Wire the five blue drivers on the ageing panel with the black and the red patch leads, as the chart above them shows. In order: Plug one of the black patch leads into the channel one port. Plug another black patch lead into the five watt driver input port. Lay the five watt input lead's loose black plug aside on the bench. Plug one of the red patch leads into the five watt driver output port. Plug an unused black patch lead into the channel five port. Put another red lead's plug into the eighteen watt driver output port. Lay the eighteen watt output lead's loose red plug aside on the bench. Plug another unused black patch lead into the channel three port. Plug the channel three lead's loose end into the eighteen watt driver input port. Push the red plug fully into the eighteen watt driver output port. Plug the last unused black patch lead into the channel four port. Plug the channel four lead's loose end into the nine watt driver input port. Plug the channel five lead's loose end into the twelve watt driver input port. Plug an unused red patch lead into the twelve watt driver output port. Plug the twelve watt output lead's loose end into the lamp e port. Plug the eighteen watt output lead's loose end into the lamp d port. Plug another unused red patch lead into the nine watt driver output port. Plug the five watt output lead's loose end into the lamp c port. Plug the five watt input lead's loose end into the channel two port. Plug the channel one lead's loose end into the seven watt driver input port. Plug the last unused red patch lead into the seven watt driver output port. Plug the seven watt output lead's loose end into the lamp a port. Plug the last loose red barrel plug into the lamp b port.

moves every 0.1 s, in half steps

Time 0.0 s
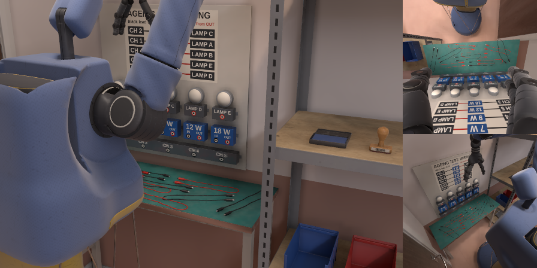C518 R440538659500600499414500552152t500408677i515590678m485590678e505455565

R496498500
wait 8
Rt500501500i500499500m500499500
R497500497t500509500i500491500m500491500
R497502497t500512500i500488500m500488500
Rt500511499i500489499m500489499
R496500500t500508499i500490499m500490499
Rt500506500i500489500m500489500
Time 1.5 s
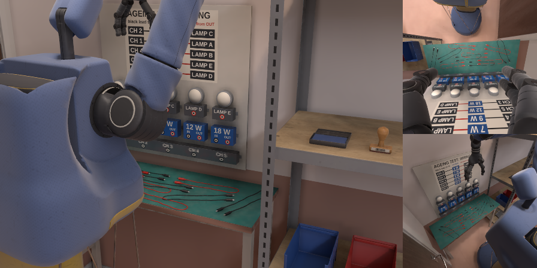C518 R440538659499600499414500552130t500422676i515575678m485575678e506456565

R496498500t500506500i500488500m500488500
Rt500506500i500488500m500488500
Rt500507500i500488500m500488500
R495498498t500508500i500488500m500488500
R493496499t500509500i500488500m500488500
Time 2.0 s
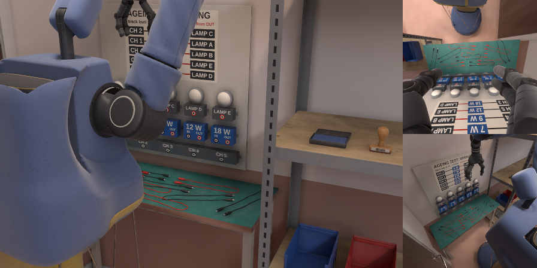C518 R440538659500600499414500552102t500433677i515557678m485557678e506456565

Rt500509500i500488498m500488498
Rt500509500i500488492m500488492
Rt500509500i500488487m500488487
Rt500510500i500488485m500488485
Rt500510498i500489490m500489490
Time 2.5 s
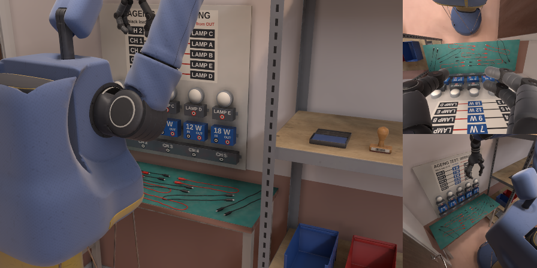C518 R439538659500600499414500552067t500447677i515536665m485536665e506455565

Rt500512490i500490495m500490495 B499501500
Rt500512485i500491498m500491498 B496506501
Rt500512485 B489513503
Rt500510491i500495500m500495500 B482522505
Rt500508496 B477530508
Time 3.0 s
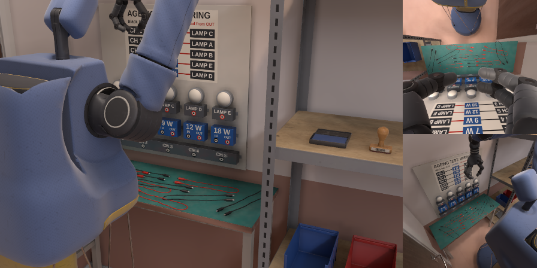C518 R435538659499600499414500551037t500465661i515525660m485525660e498455565

Rt500506499 B472536509
Rt500505500 B466542510
Rt500506500 B463546511
Rt500504499i500498499m500498499 B461549512
Rt500501500i500500499m500500499 B459551512
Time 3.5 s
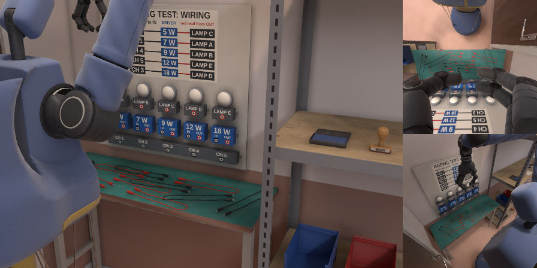C518 R396538656500600499412500547025t500475658i515522660m485522660e467455565

Rt500501500i500501500m500501500 B459551512
B460549512
B462547511
B466542510
B471537509
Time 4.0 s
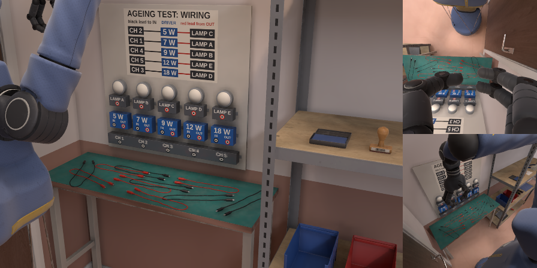C518 R361538651500600499410500544024t500476658i515523660m485523660e433455563

B476530507
B482522505
B489514504
hold
hold
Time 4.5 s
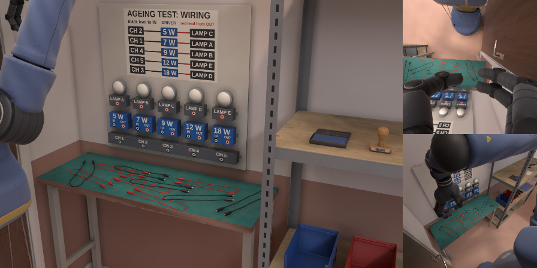C518 R342538649500600499409500542024t500476658i515523660m485523660e419456563

hold
R496498495
hold
hold
hold
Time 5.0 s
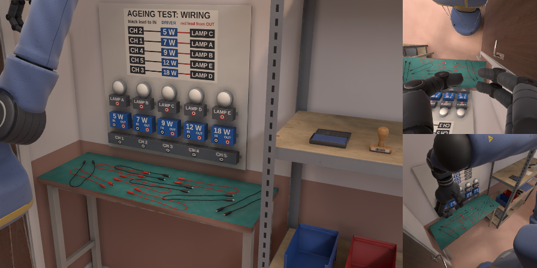C518 R343538649500600499409500542024t500476658i515523660m485523660e419455563

hold
hold
R496514507500498500500
R495536520502496499500
R496566538502492499500
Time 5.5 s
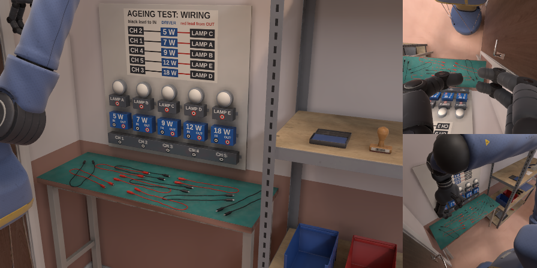C518 R343542651500600500409500541024t500476658i515523660m485523660e421457566

R499592554502490499500e522536569
R499606563502488499500e519540576
R497612563504486501500e519544580
R497612563504486501500e516548579
R499610563504488501500e510550578
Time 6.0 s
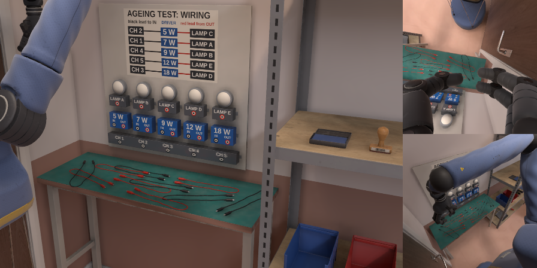C518 R344568666500600501405500531024t500476658i515523660m485523660e424468587

R499612563504488501500e505552577
R497610563506488500500e503554576
R498612565506486500500e499556577
R500610565504486501500e494558574
R499610563504488501500e492560573
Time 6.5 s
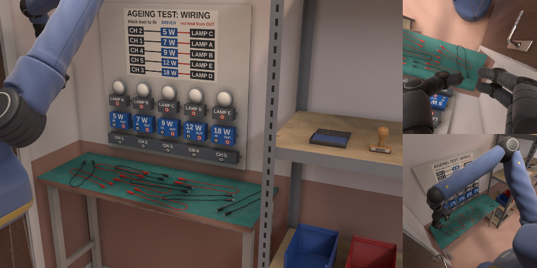C518 R344603686500600503402499518024t500476658i515523660m485523660e422482609

R499612563506488500500e489564572
R500612565506486498500e487566570
R500612565506486498500e484568569
R500610565506488500500e482570568
R500612565506488500500e481574566
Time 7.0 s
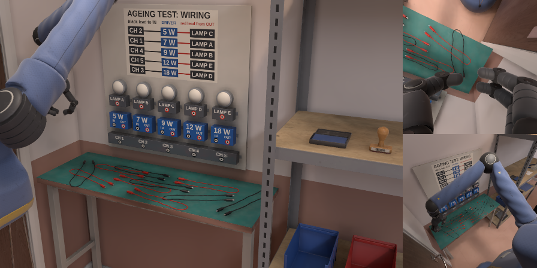C518 R345635704500600505400499506024t500476658i515523660m485523660e417500628

R500612566506486498500e479580564
R500610566504488499500e475580559
R503612570504488499500e475584557
R508606573506490498500e476584553
R518592578506492500500e478580546
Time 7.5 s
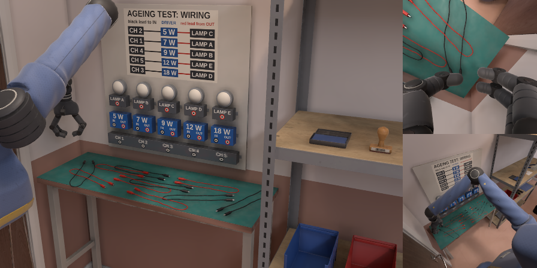C518 R346667723499600507400500494024t500476658i515523660m485523660e410522644

R527576582e484580540
R534562582504498499500e503598539
R536552577e518610534
R527536557e509584524
R516522533e498544513
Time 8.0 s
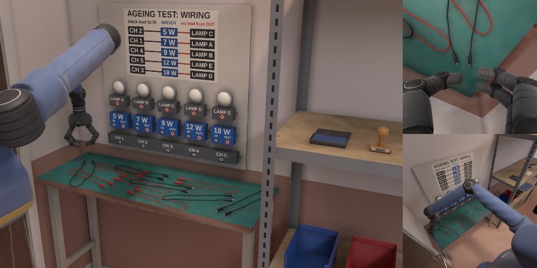C518 R354683742499600507400500492024t500476658i515523660m485523660e409545653

R506506515e494522508
R501498504e497510503
Re497508503
hold
hold
hold
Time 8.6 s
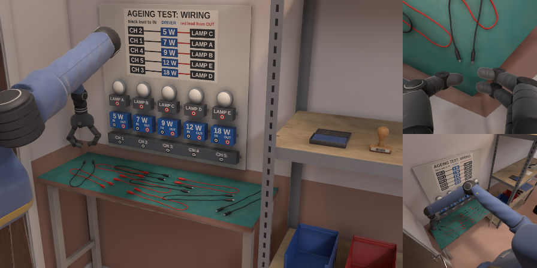C518 R356685745500600509400500492024t500476658i515523660m485523660e409547654

R496512493t500501500i500499500m500499500e505524505
R494532485501500498500t500504499i500496499m500496499e509546510
R491558477500500494500t500502499i500498499m500498499e499556513
R488572474500500494500t500505498i500496498m500496498e489552513
R488570479500500494500t500501500i500499500m500499500e487550512
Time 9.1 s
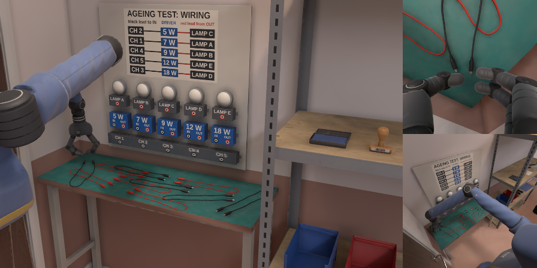C518 R354697741503600509400503492019t500479657i515520659m485520659e410556656

R490550486t500503499i500497499m500497499e494550510
R489532491t500498502i500501502m500501502e500550508
R489512497e503534503
R487502498i500502501m500502501e495520504
R483498499
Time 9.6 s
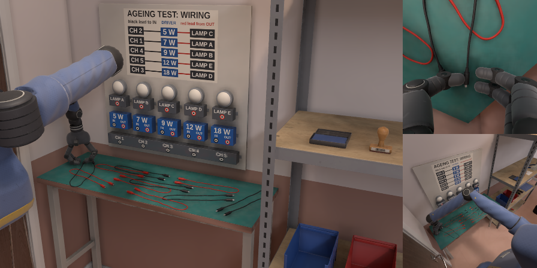C518 R352705739504600509400505492018t500479658i515520660m485520660e410565657

Rt500499500
R498500499
hold
hold
hold
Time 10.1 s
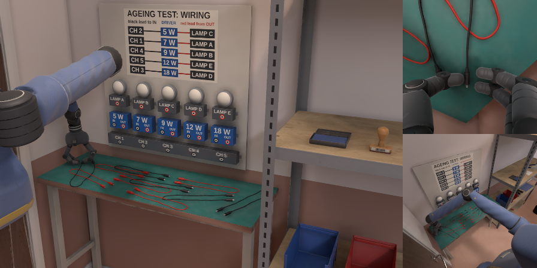C518 R351705739504600509400505492020t500478658i515520660m485521660e409565658

hold
R502496493
R505496488501498502500
R504500486501496502500
R504504484
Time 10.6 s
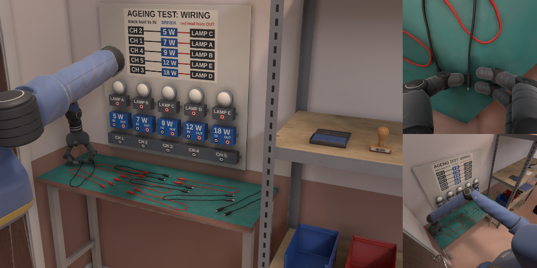C518 R352705737503600509401504490020t500478658i515520660m485521660e412565657

R501508489500498500500
R501510496
R501510498500500500500i500501502
Ri500502503
hold
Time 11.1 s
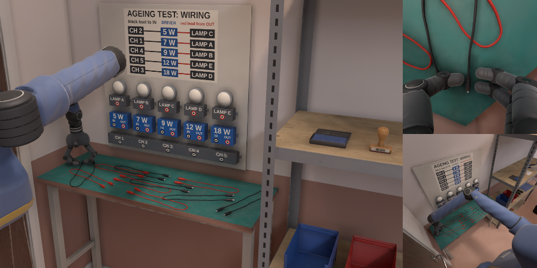C518 R352706737502600509401503490020t500478658i515519658m485521660e413565657

Ri500502504
hold
Rt500500501i500503505
R501506498
R501504498t500503500i500501504m500498500
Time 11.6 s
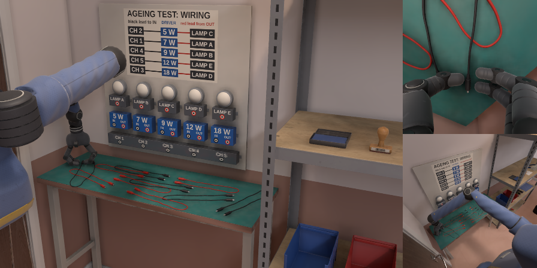C518 R352706737502600509401503490020t500478659i515520659m485521660e413565656

Rt500505500i500497502m500495500
Rt500505500i500496501
Rt500504500m500495500
Rt500503500i500497501m500495500
Rt500503500i500497502m500495500
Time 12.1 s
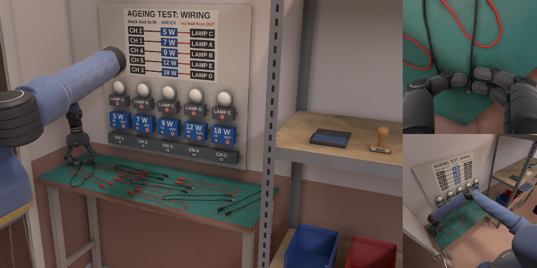C518 R352706736502600509401503490009t500484659i515516658m485514660e413565656

Rt500501500i500497502m500495500
Rt500498500i500497502m500501500
Ri500497502
Ri500497502
Ri500497501
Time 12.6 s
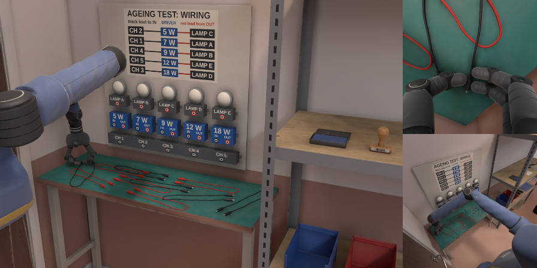C518 R352706736502600509401503490008t500483659i515512659m485514660e413565656

Ri500497501
Ri500497501
Ri500497502
Ri500497502
Ri500497502
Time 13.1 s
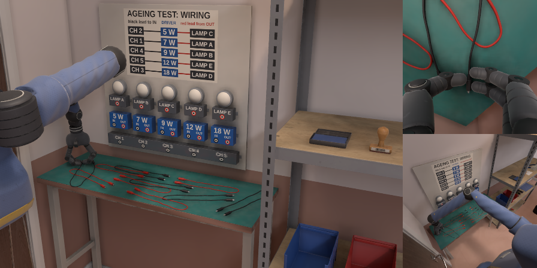C518 R352706736502600509401503490006t500483659i515508659m485514660e413565657

Ri500497501
Ri500497501
Ri500497501
Ri500497502
Rt500503499i500501501m500498499
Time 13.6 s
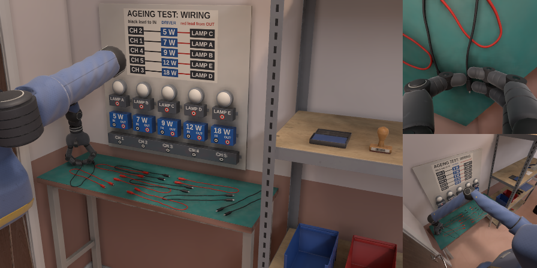C518 R352706736502600509401503490005t500482658i515505659m485514660e413565657

Rt500507497i500498499m500495498
Rt500512494i500494496m500491495
Rt500512494i500493497m500490495
R499502498t500509496i500494498m500492496
R499494498t500506497i500496499m500493497
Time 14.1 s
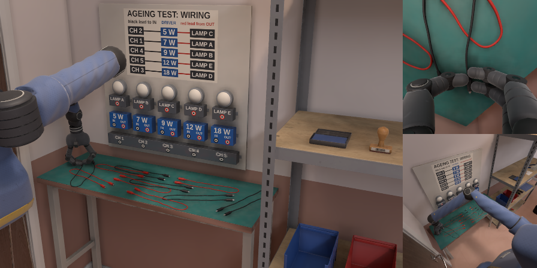C518 R352706736503600509401504490001t500486658i515505658m485513660e413565656

R499484498t500504498i500497500m500495498
R499466498t500504498
R497448497m500495498
R498450499t500505498i500496498m500494498
R498466499t500506497i500495497e494482500
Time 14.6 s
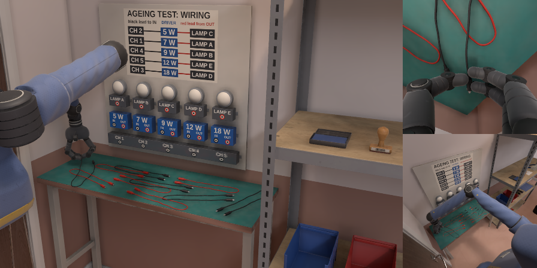C518 R352697736503600510401504490001t500486658i515506660m485513660e415559655

R498482499m500493497
Rt500507496i500494497
Rt500508496m500493496
Ri500494497m500492496
R499496498i500494497
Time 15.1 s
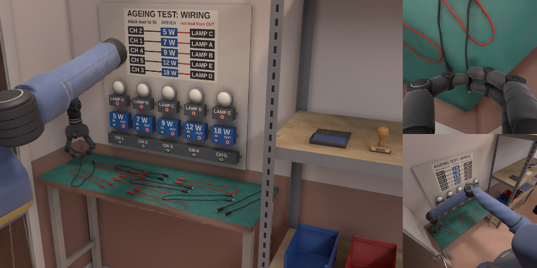C518 R352695736503600509401504490000t500486658i515505660m485513661e415557655

R498480494t500509495
R500460485
R501428475500504500500
R503398466500510500500i500493496m500491496e524438476
R503382460499522502500t500510494i500492495m500490495e527430471
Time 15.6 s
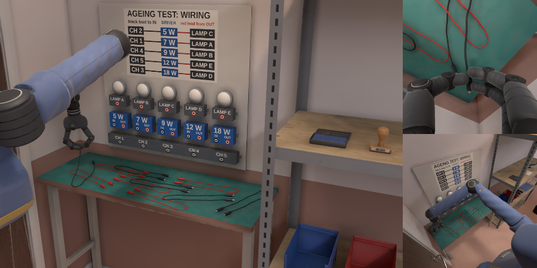C518 R353683733503599510400504492000t500486659i515505660m485513661e419547651

R507378459497532503500t500512493i500491495m500489494e531436468
R531376456497538503500i500491495e545438460
R560378454497540503500i500491495m500489494e564438448
R592396459497542503500e579452442
R613426466497542503500e584472443
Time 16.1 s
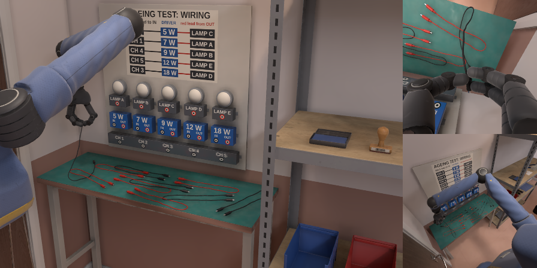C518 R366648720503600508404500528000t500486659i515504659m485512661e436529637

R609472481496536501500e571500457
R589514500496528501500e548522480
R561556518498518499500
R533584528t500509495i500494497m500491496
R518596532t500510494i500493496m500490495
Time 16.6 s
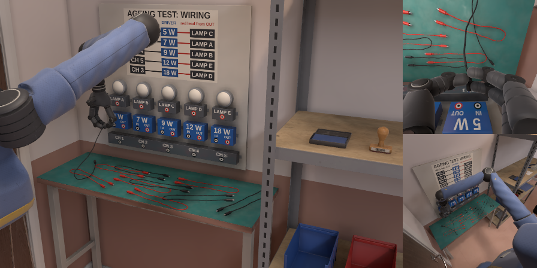C518 R388656721503600506412500548000t500486659i515504659m485512661e448535633

R513592532t500511493i500492495e490562530
R511572524t500513493i500491495m500489494e490550524
R506546515502500499500e496536514
R502520506t500513492
Rt500512492
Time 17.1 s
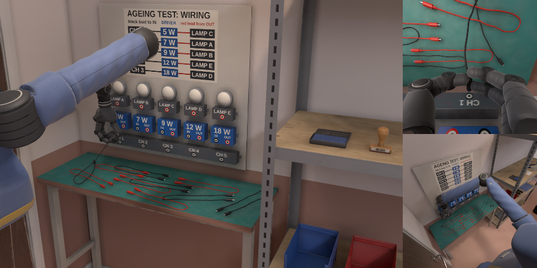C518 R391673727504600505413500549000t500487659i515504660m485512661e446546638

Rt500509494i500493496m500491495
hold
hold
hold
R499502504
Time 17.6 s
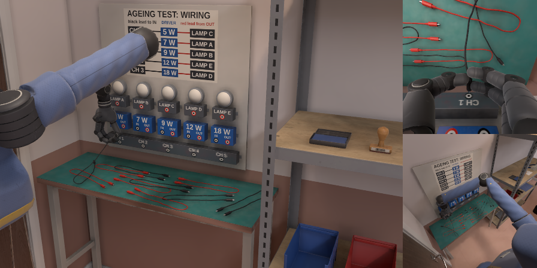C518 R391673727504600506413500548000t500486659i515504660m485512661e446546638

R502506508
R506512513
R507516519
R508516521500502500500
R507516519
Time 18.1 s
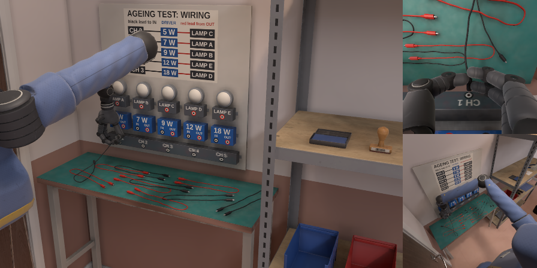C518 R393677731503600506413500549000t500486659i515504660m485512661e445550640

R506512515502500499500
R506508513
R505502511
R503500510
R503498510
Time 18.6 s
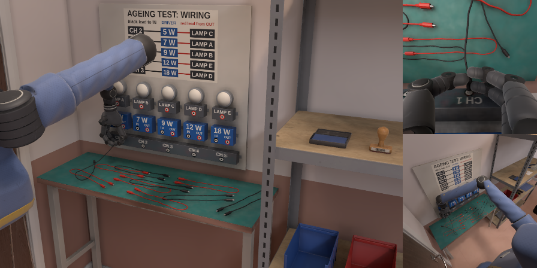C518 R395679735503600506413500549000t500486659i515504660m485512661e444552641

R503498510
R504496513t500511494i500492496m500490495
R504496515t500512492i500491495m500489494
R506496515t500513492m500488494
R506496513
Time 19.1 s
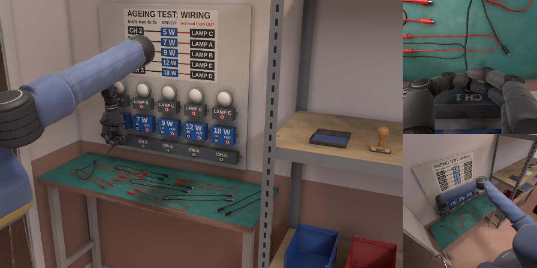C518 R396680737503600506413500549000t500486660i515504660m485512661e442553642

hold
Rt500514491i500490494
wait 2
R502496506t500512492i500493495m500490494
R501496504t500503496i500503498m500499496
R501496502t500493500i500513500m500508499e498498501
